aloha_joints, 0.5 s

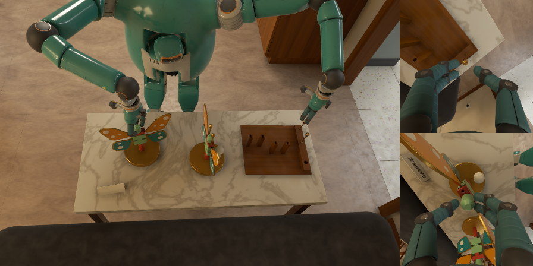R joints 106 47 -89 100 102 -76 -98, 445 -72 194, 0 1 -100, -99 17 0, 26, tips 0 -22 145, 12 21 147, -12 21 147. L joints 79 116 -98 98 108 -63 -45, 289 605 146, 0 0 -100, -78 62 0, 26, tips 0 22 145, 12 -21 146, -12 -21 147. Torso joints 480. Base. Camera 1024 142 1193, -50 2 -86, -7 100 6
[1.374, 2.026, -1.707, 1.719, 1.889, -1.104, -0.790, 0.20, 0.000, 0.022, 0.145, 0.012, -0.021, 0.146, -0.012, -0.021, 0.147, 1.847, 0.827, -1.561, 1.747, 1.783, -1.334, -1.713, 0.20, 0.000, -0.022, 0.145, 0.012, 0.021, 0.147, -0.012, 0.021, 0.147, 0.480, 0.000, 0.000, 0.000]

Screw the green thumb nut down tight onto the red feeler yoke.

[1.372, 2.021, -1.709, 1.716, 1.889, -1.103, -0.790, 0.20, 0.000, 0.022, 0.145, 0.012, -0.020, 0.146, -0.012, -0.021, 0.147, 1.813, 0.820, -1.522, 1.739, 1.764, -1.362, -2.232, 0.13, 0.000, -0.019, 0.145, 0.012, 0.016, 0.146, -0.012, 0.015, 0.147, 0.481, 0.000, 0.000, 0.000]
